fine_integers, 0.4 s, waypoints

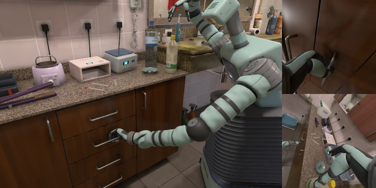R 457 -127 646, 0 0 -100, 100 0 0, 81, tips 13 -10 103, 18 89 104, 3 90 105. L 791 139 53, 72 -3 -70, -60 48 -64, 0, tips 10 -36 104, 17 -39 103, 4 -48 105. Camera 561 898 673, 9 -91 -41, -100 -9 -1
45717,-12713,64615,-22208,-22203,42,8060,1259,-1032,10331,1784,8896,10429,337,8961,10529,79055,13909,5304,-12218,20782,-5538,0,1017,-3584,10372,1688,-3949,10280,372,-4764,10469

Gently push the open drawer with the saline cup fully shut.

45653,-12699,64614,-22213,-22212,32,8060,1258,-1031,10331,1785,8896,10429,337,8961,10529,79064,13893,5394,-12318,20691,-5438,0,1719,-6196,8970,1612,-2814,9639,402,-4080,10143
